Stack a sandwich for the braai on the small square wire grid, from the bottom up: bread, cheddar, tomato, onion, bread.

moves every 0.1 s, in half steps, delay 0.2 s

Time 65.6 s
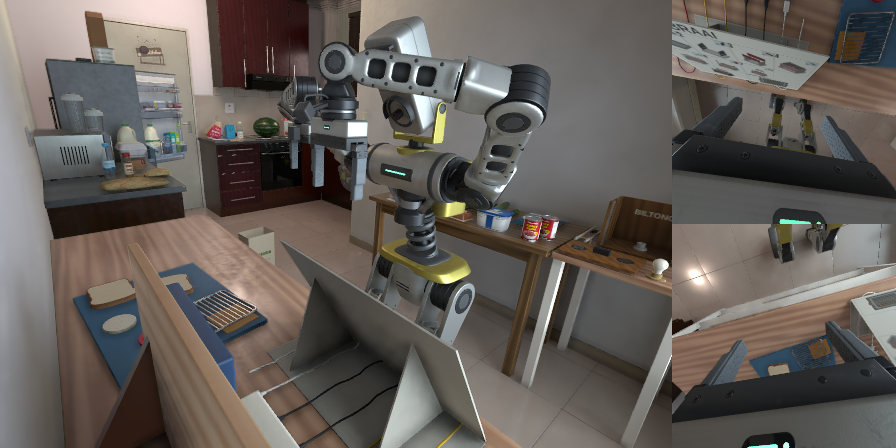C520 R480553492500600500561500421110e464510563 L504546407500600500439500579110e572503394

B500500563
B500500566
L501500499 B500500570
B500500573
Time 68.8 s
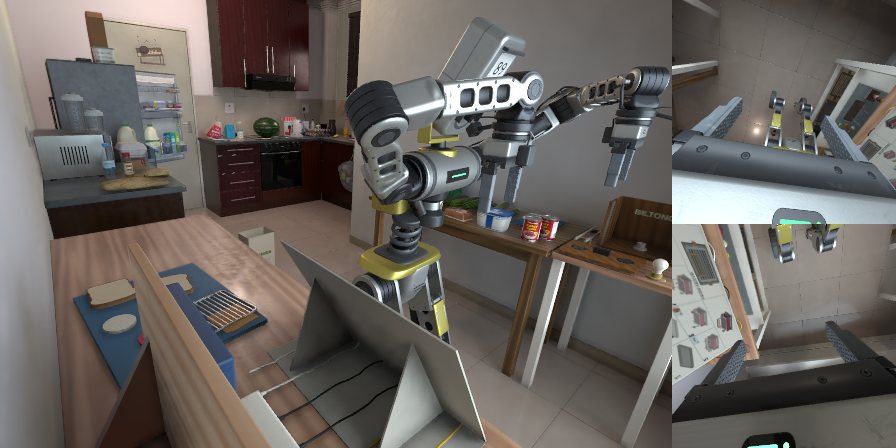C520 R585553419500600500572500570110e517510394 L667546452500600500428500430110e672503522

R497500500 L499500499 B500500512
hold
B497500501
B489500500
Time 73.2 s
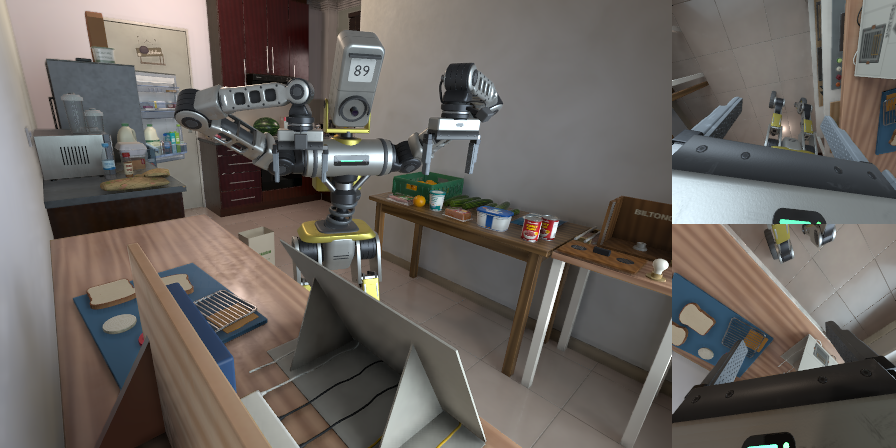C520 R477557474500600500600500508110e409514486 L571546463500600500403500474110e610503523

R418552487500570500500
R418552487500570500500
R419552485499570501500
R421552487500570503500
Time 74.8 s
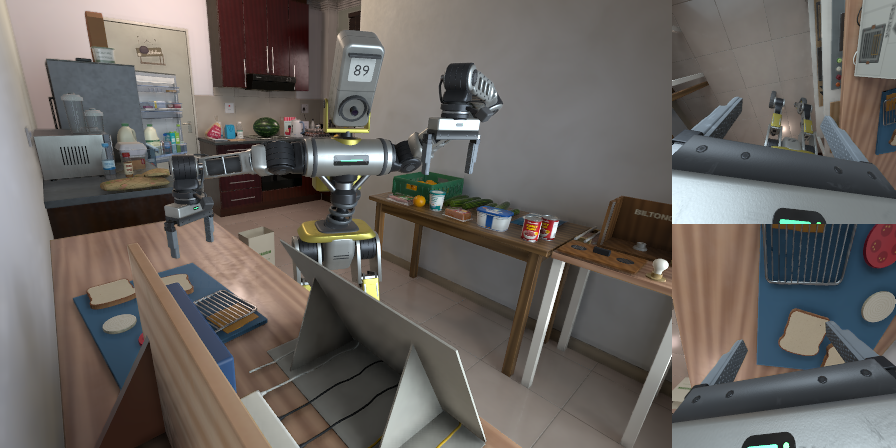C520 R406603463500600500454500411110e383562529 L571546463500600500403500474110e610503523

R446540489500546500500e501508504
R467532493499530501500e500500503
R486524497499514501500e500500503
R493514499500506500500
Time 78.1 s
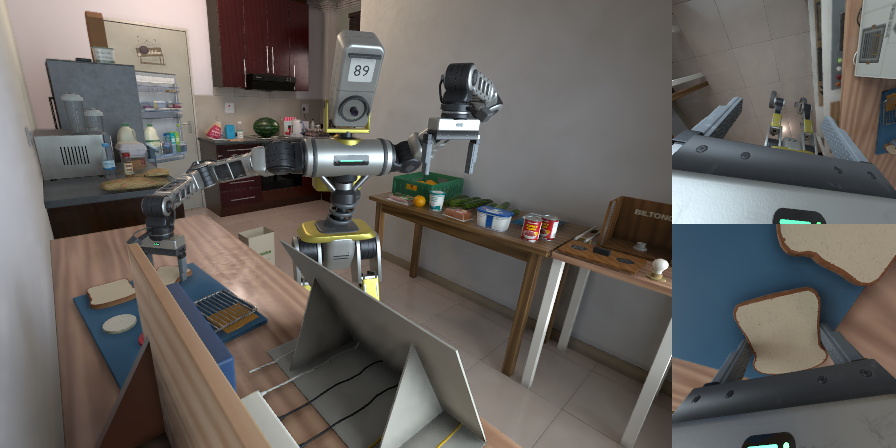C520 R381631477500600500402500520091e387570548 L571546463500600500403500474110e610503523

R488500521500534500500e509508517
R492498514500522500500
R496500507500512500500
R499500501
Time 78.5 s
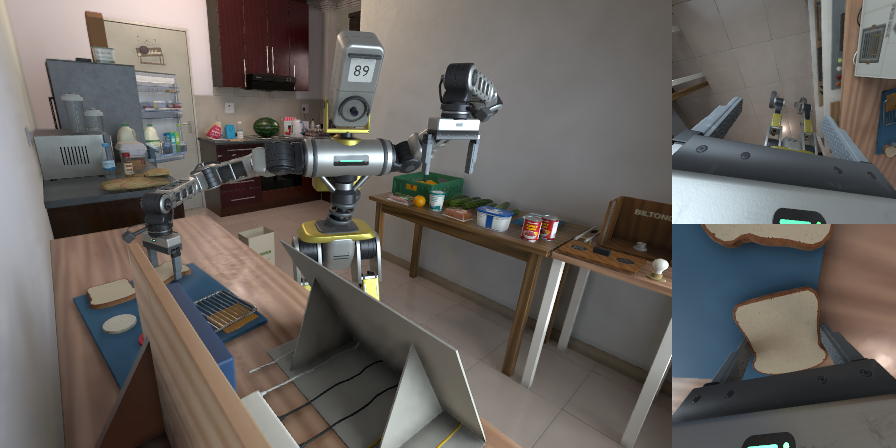C520 R378631482500600500413500549091e390572553 L571546463500600500403500474110e610503523

hold
hold
R500500500500500500515
hold
hold
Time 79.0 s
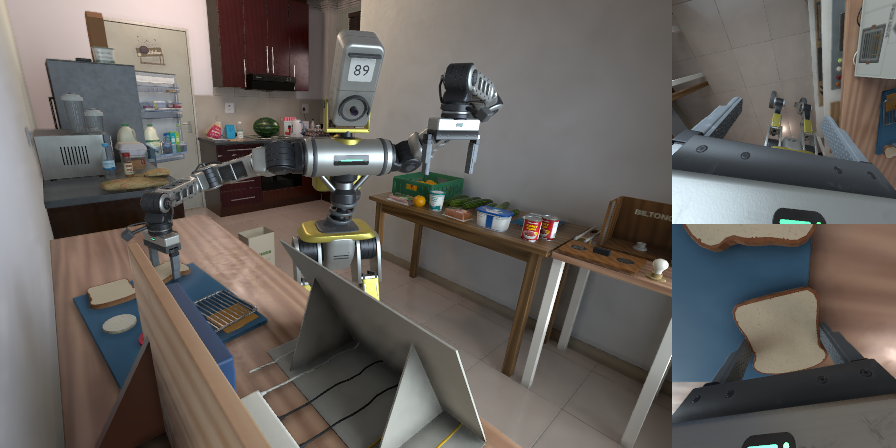C520 R377631483500600500415500553091e390573554 L571546463500600500403500474110e610503523

hold
R500494500496498493500
R499484501488498480500
R490480507481500471500
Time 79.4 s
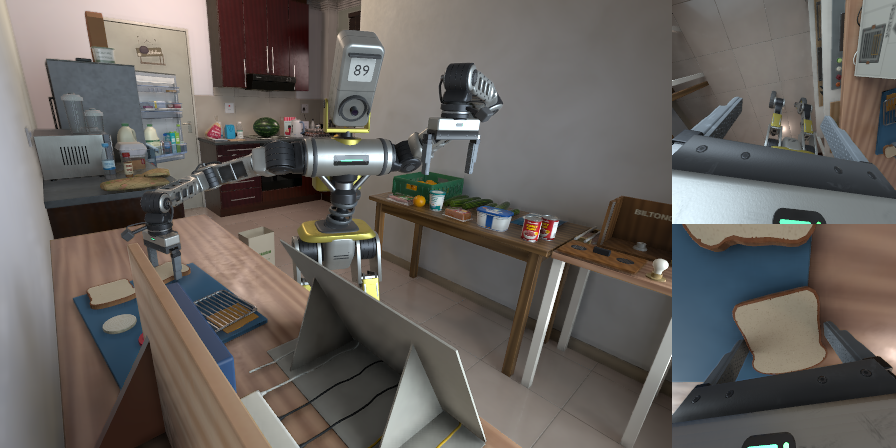C520 R377631483500600500416500554106e390573554 L571546463500600500403500474110e610503523

R478482514478500465500e517526520
R471484519478500465500
R472486517481500471500
R480490512488500480500
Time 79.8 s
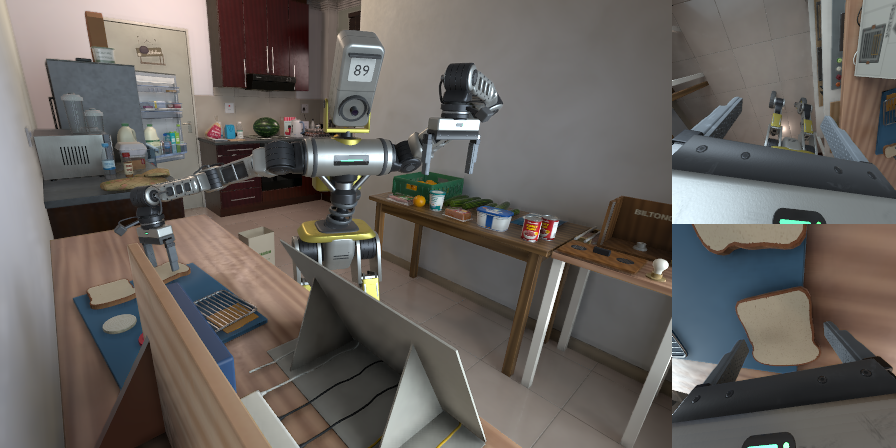C520 R375627485520597488417523551106e392576558 L571546464500600500403500474110e610503523

R492496506494500492500
hold
hold
hold
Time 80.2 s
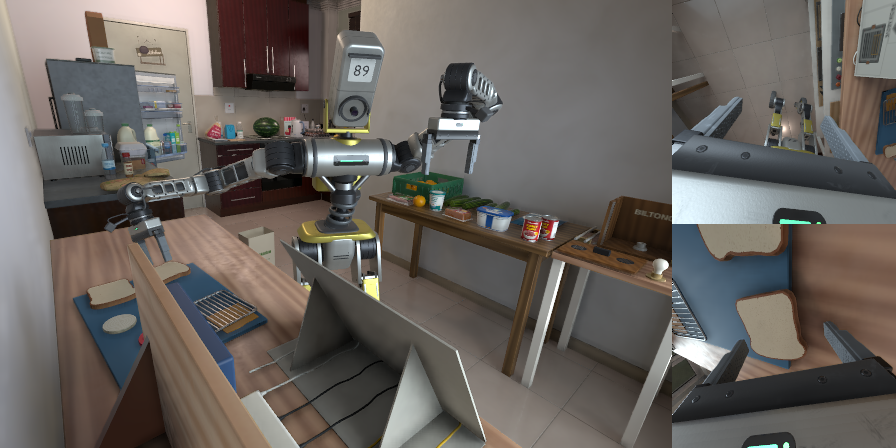C520 R371625487535591478422541548106e393578558 L571546463500600500403500474110e610503523

R501516499503500500460
R503530497503500500460
R504528496500500500460
R506520494500500500487
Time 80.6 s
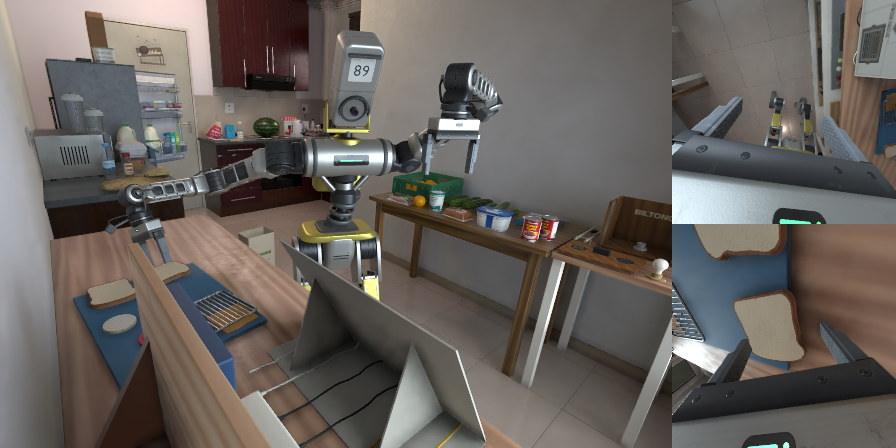C520 R371627487535591479423541548082e393578558 L571546463500600500403500474110e610503523

R514512491
R521502487e506510500
R518494490
R510486493499500499500
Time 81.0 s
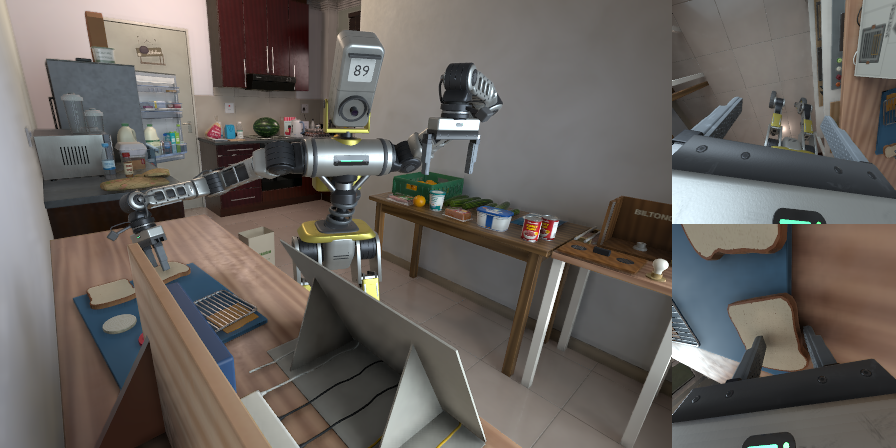C520 R373631486534592479422540549054e394579557 L571546464500600500403500474110e610503523

R507474496494500494500
R507468496493500490500
R504478499496500493500
hold
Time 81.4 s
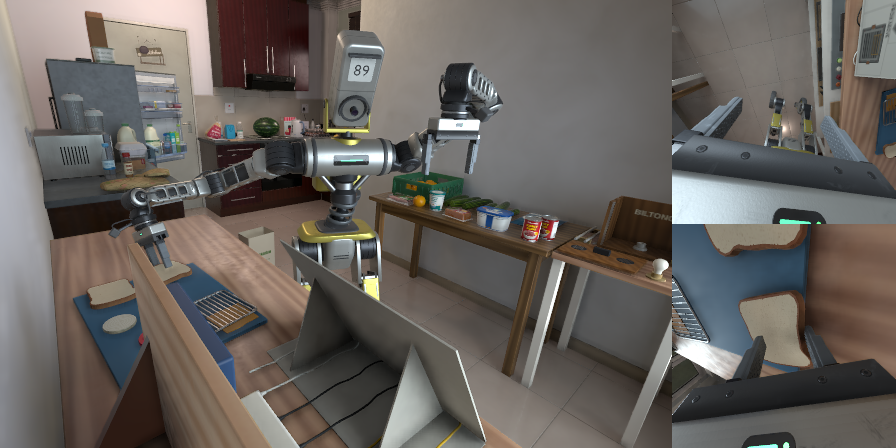C520 R375627484537590477424544548054e394580557 L571546463500600500403500474110e610503523

R500498500
hold
R500498500499500499463
R503488497496500493500
R506478497491500486500e493486502
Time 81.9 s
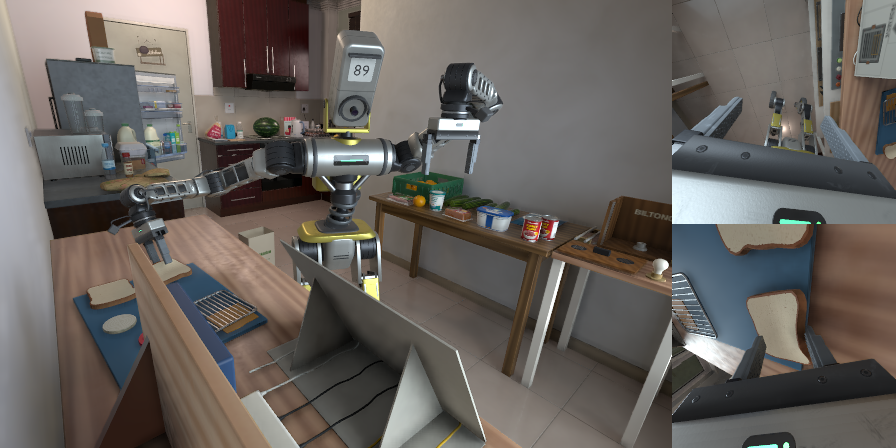C520 R376625484539589476425546547054e394579558 L571546463500600500403500474110e610503523

R504484499494500489500e494486503
R501494499e497492500
hold
hold
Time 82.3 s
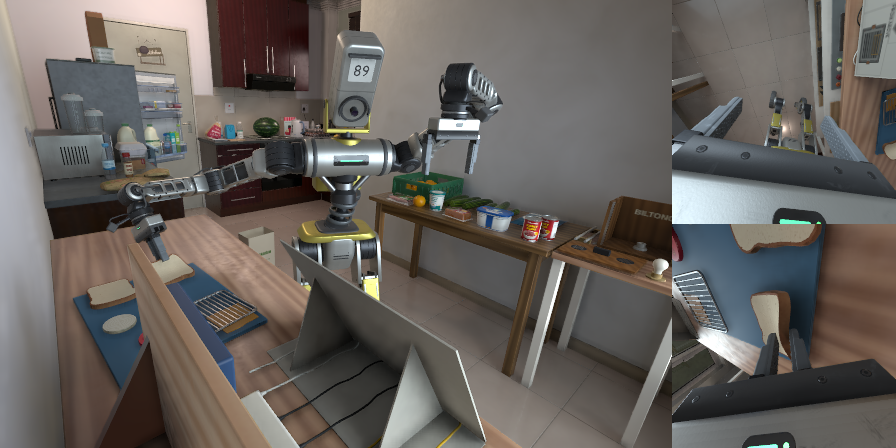C520 R377622484545585472428553545017e393578558 L571546464500600500403500474110e610503523

hold
hold
R500500500500500500497
R500500500500500500496
hold
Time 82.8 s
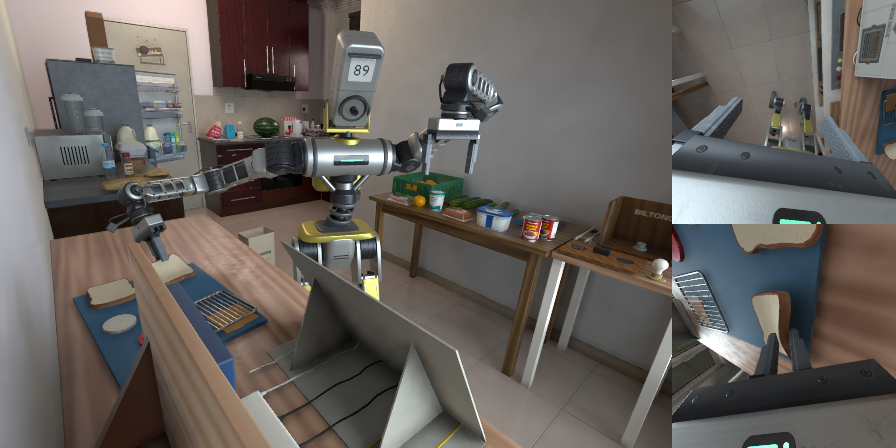C520 R376622483545585472428553545017e393577558 L571546463500600500403500474110e610503523

R500500500500500500497
hold
hold
R506486497501500501500
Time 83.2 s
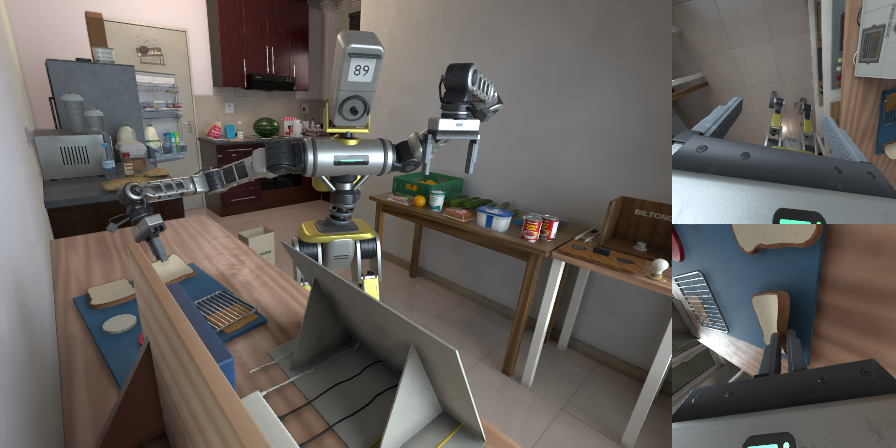C520 R376622483545585472428553545010e393577558 L571546463500600500403500474110e610503523

R517460491503500506500
R528434483504500507500e492480500
R536416477504502507500e489480492
R548426463e486482480
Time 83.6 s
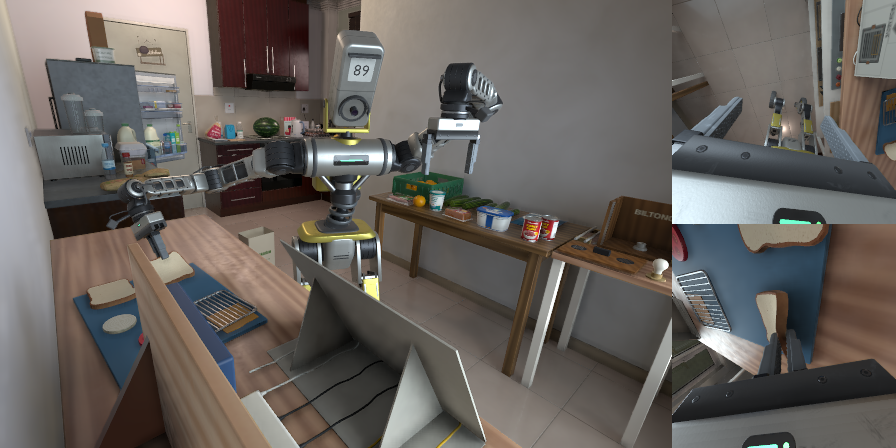C520 R378618482543586473427551546009e393575558 L571546463500600500403500474110e610503523

R567456443501504501500e484486470
R578484428500504500497e484492462
R581498425499504499500e485498452
R581504425499504499500
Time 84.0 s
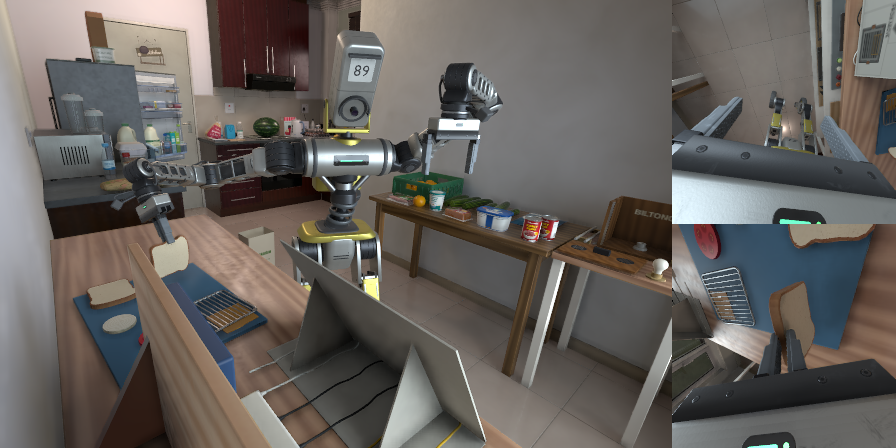C520 R389603474539588474426547548009e390572555 L571546464500600500403500474110e610503523

R581506423499506499500
R581506423e484480431
R581504423500504500500
R581504423500506500500
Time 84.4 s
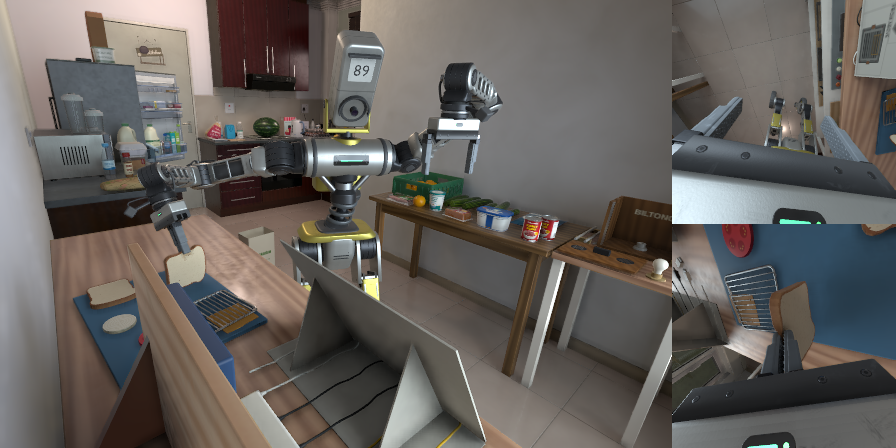C520 R407604457539588473428548551004e386569543 L571546463500600500403500474110e610503523

R580506424
R577506427499504499500
R571504433499504499500
R557502444499504499500
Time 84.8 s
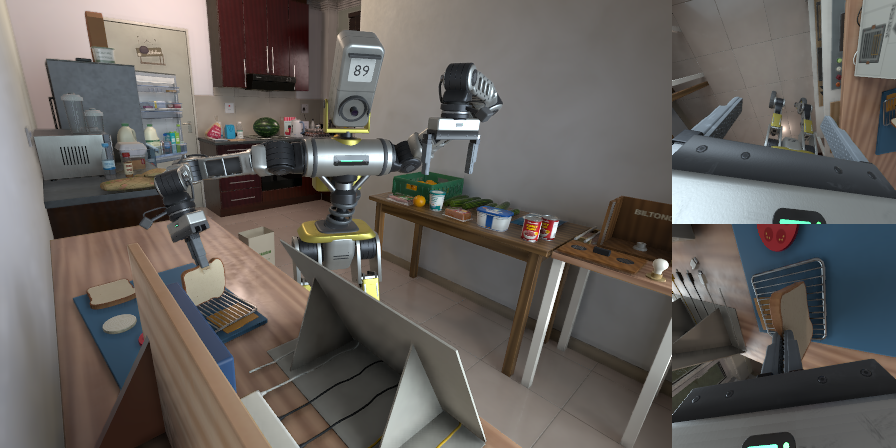C520 R424605441538588472430547553004e383561525 L571546463500600500403500474110e610503523

R538502461
R521502479
R507500490
hold
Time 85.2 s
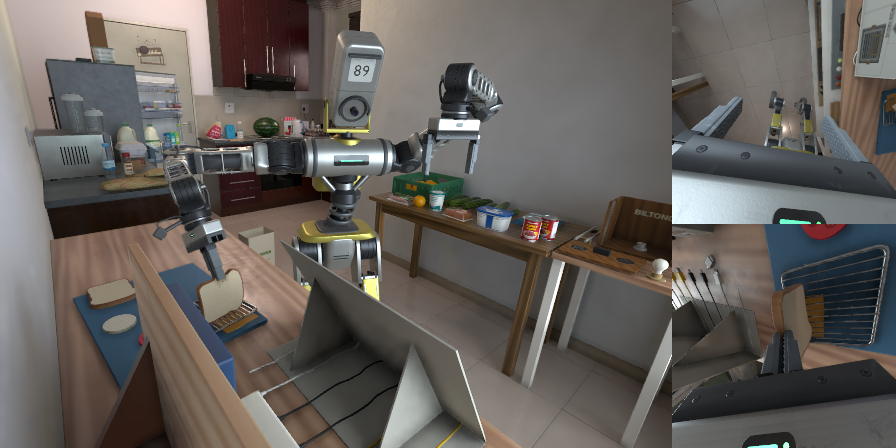C520 R437606429538588471431548555004e385552510 L571546463500600500403500474110e610503523

hold
hold
hold
hold
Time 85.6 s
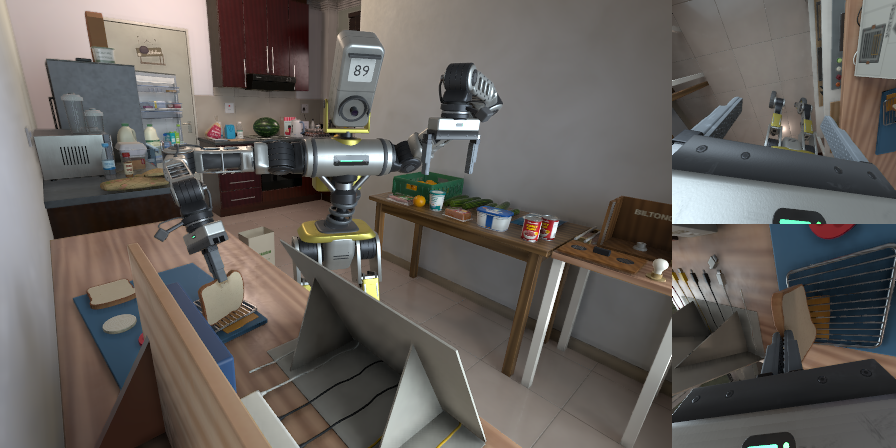C520 R438606427538588471431548555004e386551508 L571546463500600500403500474110e610503523

hold
hold
hold
hold
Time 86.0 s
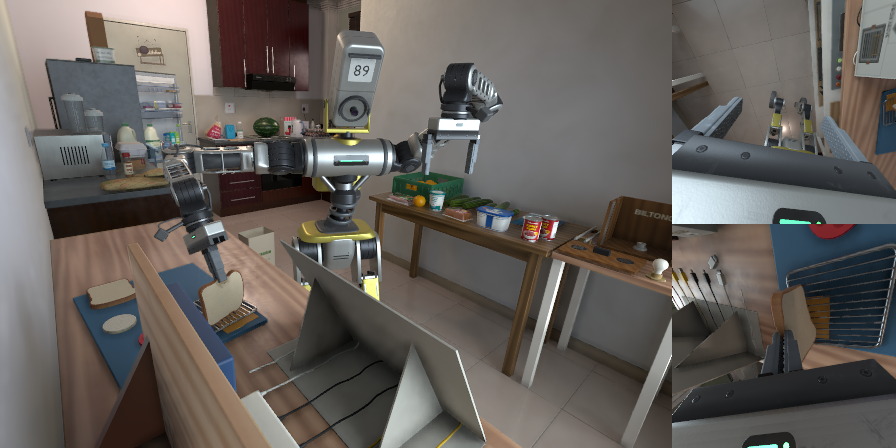C520 R438606427538588471431548554003e386551508 L571546463500600500403500474110e610503523

hold
R500514500499502499500
R497526503497502497500
R482526516494500494500
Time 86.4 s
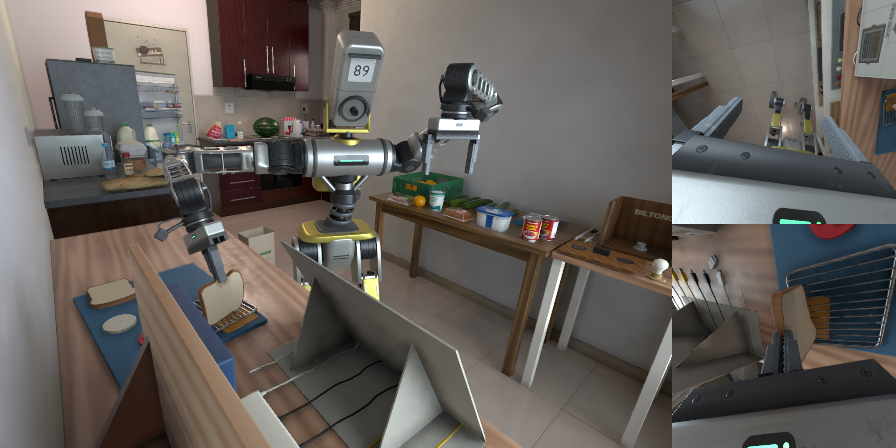C520 R438606427538588471431548554003e386551508 L571546463500600500403500474110e610503523

R466520526491500492500
R461518532491500489500
R464520529490500487500
R469526526491500489500
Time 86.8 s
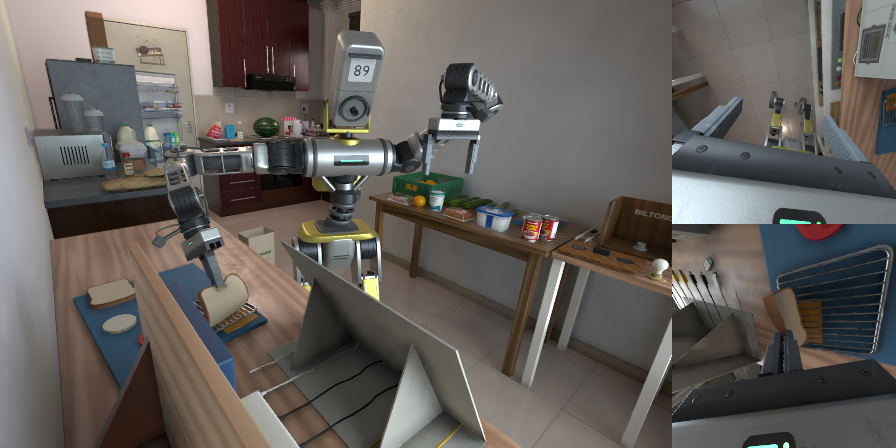C520 R434611430541585467434553553003e384555515 L571546463500600500403500474110e610503523

R471530524493500490500
R473534522494500492500
R478538517497500494500e499500521
R483540512e499492504
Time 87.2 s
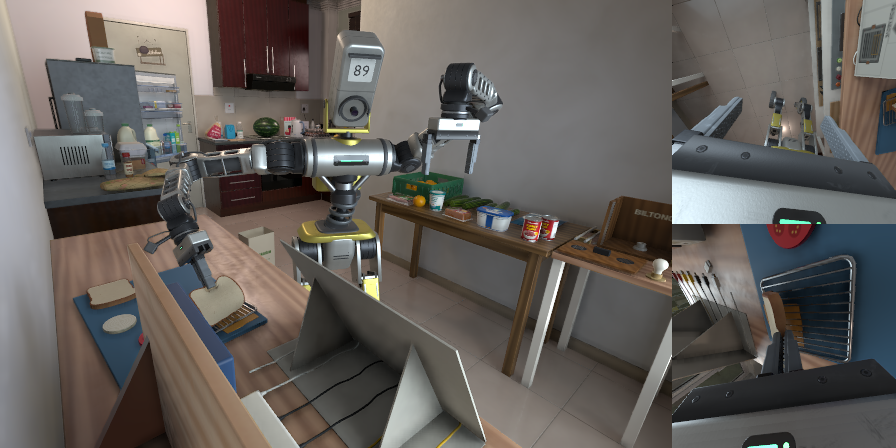C520 R427616436548579461439562549003e383560526 L571546463500600500403500474110e610503523

R486538509e499488496
R492524506e499490496
hold
hold
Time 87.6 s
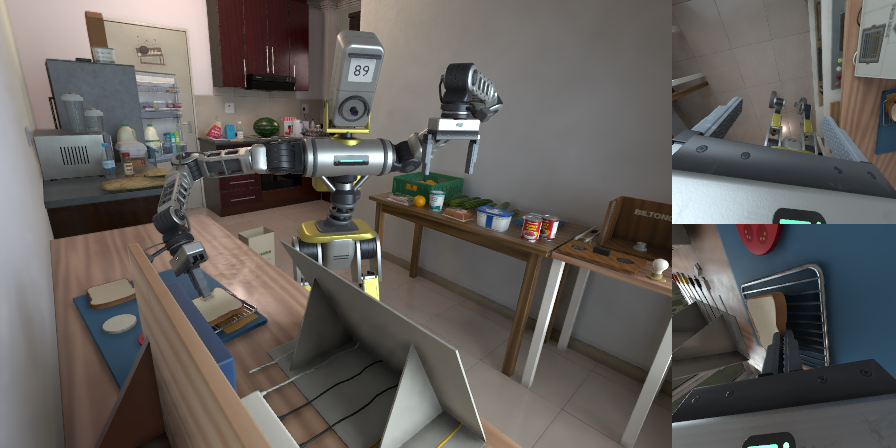C520 R423624440550577460440564548003e383559529 L571546463500600500403500474110e610503523

hold
R500500500499500501529
hold
R500500500500500500500
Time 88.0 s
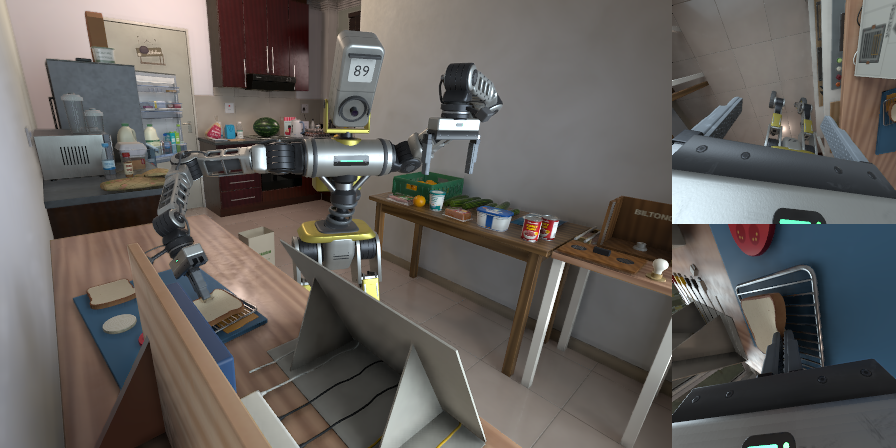C520 R423626440550577460440564548003e383558528 L571546463500600500403500474110e610503523

hold
hold
R492498506
R483492514501498501500
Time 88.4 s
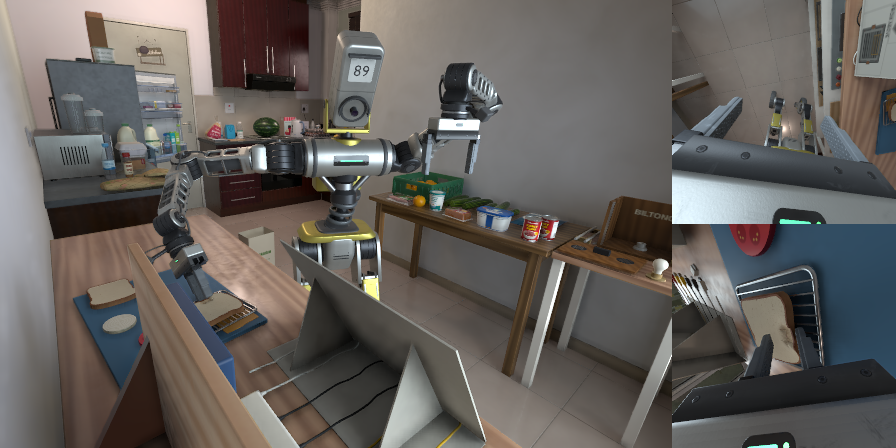C520 R423626440550577460440564548032e383558528 L571546463500600500403500474110e610503523

R482480516507492510500
R487468513513486518500
R493464507516484524500
R496470504514486522500
